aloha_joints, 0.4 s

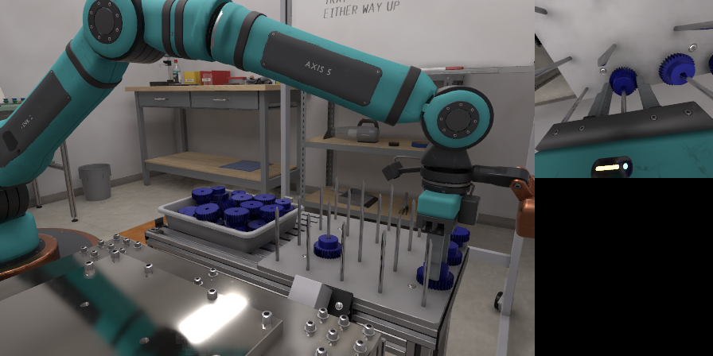R joints 3 48 62 0 70 16, 1064 -61 31, 0 0 -100, 34 94 0, 44. Camera 960 -615 300, -27 93 -25, 96 28 -1
[0.061, 0.839, 1.085, 0.002, 1.214, 0.281, 0.40]

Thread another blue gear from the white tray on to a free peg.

[0.061, 0.812, 1.038, 0.002, 1.289, 0.281, 0.40]
